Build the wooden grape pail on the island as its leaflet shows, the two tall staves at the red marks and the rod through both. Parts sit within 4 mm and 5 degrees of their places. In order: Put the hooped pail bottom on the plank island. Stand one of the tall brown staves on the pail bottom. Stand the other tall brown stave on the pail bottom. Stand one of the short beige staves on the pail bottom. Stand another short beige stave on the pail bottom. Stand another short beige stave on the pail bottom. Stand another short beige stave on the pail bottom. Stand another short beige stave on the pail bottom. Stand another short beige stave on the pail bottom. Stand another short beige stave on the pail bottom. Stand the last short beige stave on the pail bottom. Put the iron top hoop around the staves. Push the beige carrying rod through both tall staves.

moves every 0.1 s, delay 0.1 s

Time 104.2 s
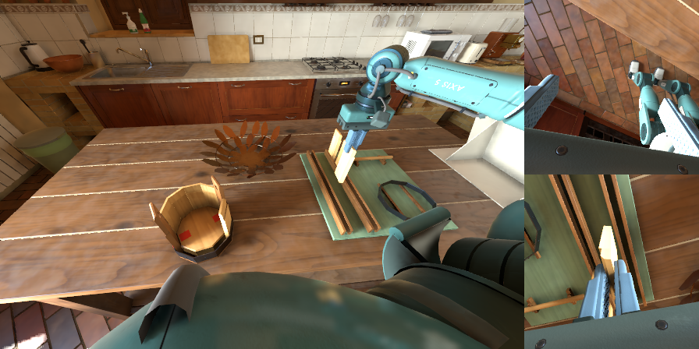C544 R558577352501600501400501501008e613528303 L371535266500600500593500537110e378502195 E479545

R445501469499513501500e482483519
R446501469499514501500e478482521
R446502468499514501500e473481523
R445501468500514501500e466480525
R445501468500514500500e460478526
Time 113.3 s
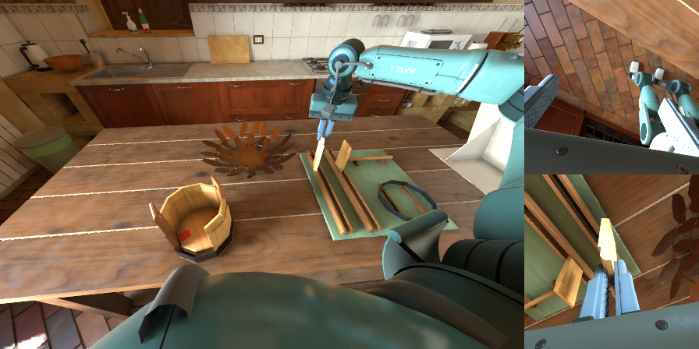C544 R542576364504599510404501529008e601520314 L371535266500600499593500537110e378502195 E479545

R460500450499519500500
R460500450499519501500
R459500450499519501500
R459500450499519500500e470481514
R458501450499519500500e463480515
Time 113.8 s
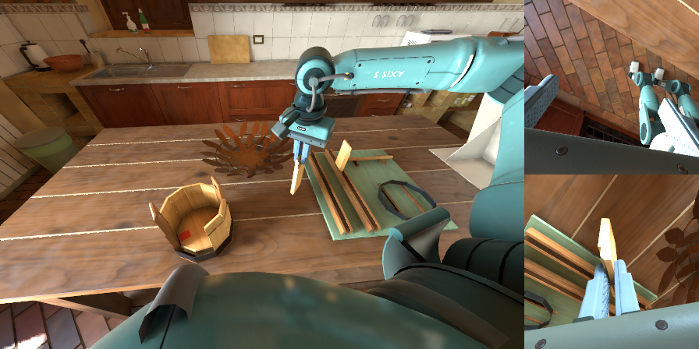C544 R521576338507599508420501560008e590513320 L371535266500600499593500537110e378502195 E479545

R458501451500520500500e458479514
R458501451500520501500e452480512
R457500452499519501500e447480509
R457500453499518501500
R461501460499516500500e446475496
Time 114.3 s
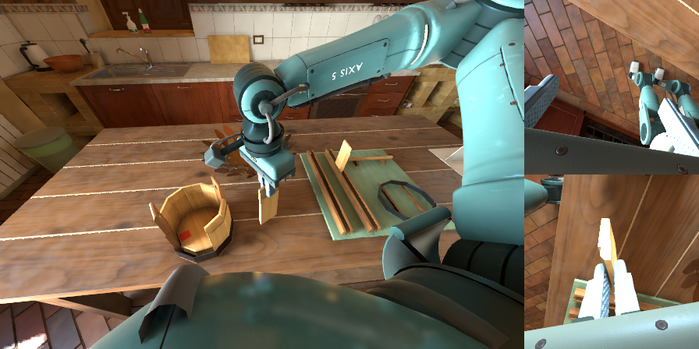C544 R499576312509599506446500584008e564501325 L371535266500600499593500537110e378502195 E479545

R467501466499513500500e447451473
R469501470499512501500e446438452
R462501471500512501500e439446443
R452503471500512501500e434466444
R448507480500509501500e438488458
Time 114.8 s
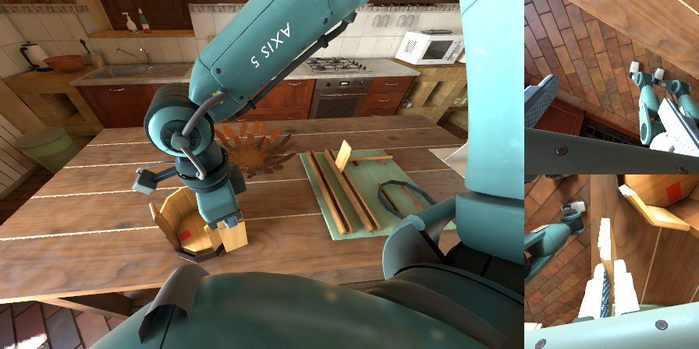C544 R481576297511599504465500594008e539480308 L371535266500600499593500537110e378502196 E479545

R449512492e449508480
R463516503499501501500
R480519508
R492513507
R497505503
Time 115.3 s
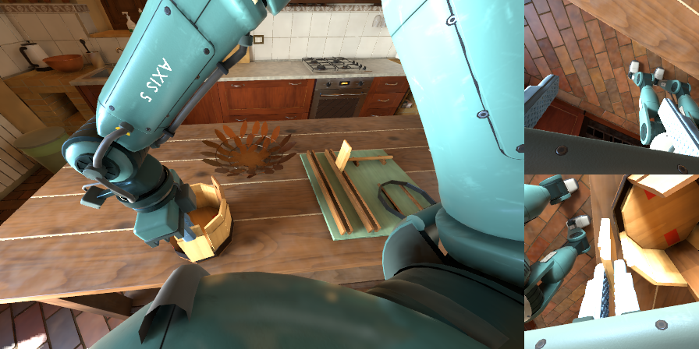C544 R463584296510599503470500596008e515482298 L371535266500600499593500537110e378502195 E479545

hold
hold
R498501506
R497503512
R498505512
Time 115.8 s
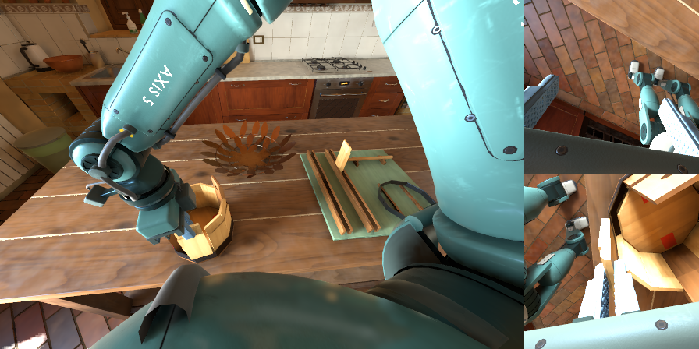C544 R462585298510599503470500595008e515483300 L371535266500600500593500537110e378502195 E479545

R499508507
R499511502
R500513500
R500516500
R500517500
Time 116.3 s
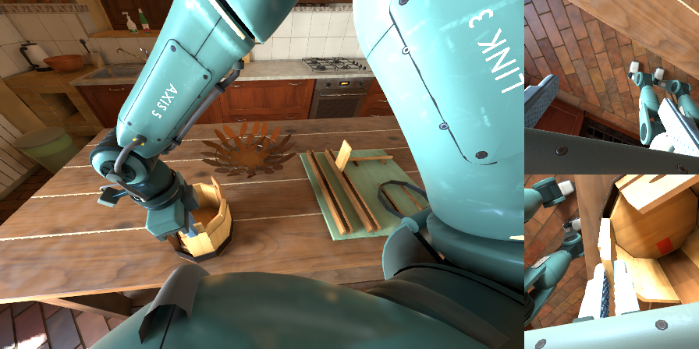C544 R461591300510599503470500595008e512486301 L371535266500600500593500537110e378502195 E479545

R500514500
R500509500
R500504500
hold
hold
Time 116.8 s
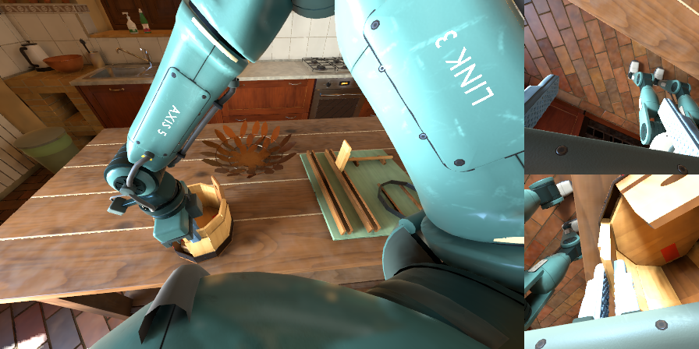C544 R461596300510599503470500595008e510489302 L371535266500600500593500537110e378502195 E479545

R500499500500500500516
hold
R500498500
R500496500500500500508
R502488499
R505478498
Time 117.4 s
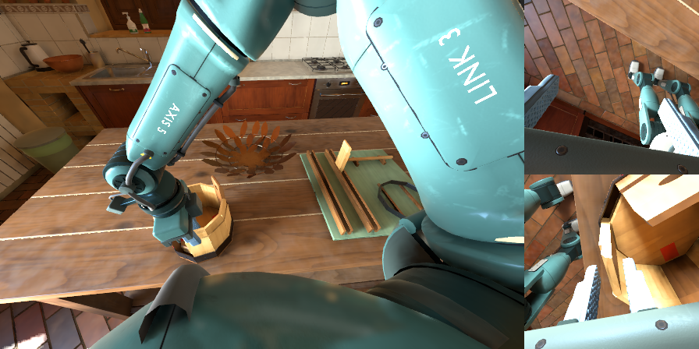C544 R461595300510599503470500595026e510488301 L371535266500600500593500537110e378502195 E479545

R511467499
R518461502500499500514
R530467514500497500500
R541479526499494500500
R548491534499488500500
